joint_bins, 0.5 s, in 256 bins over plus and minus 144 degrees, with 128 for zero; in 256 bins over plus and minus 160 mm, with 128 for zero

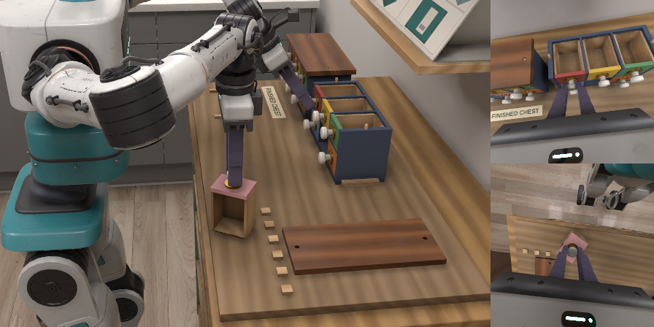R joints 127 62 -113 130 110 -88 64, 331 -246 143, 0 0 -100, 1 100 0, 24. L joints 98 31 -95 113 -120 82 -95, 537 93 121, 58 0 -82, 1 -100 0, 24. Torso joints 390. Base. Camera 225 -1178 724, 11 85 -51, 99 -12 2

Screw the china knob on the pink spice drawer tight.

126 128 130 128 127 127 115 69 128 128 128 128 128 128 128 0 128 128 128 128
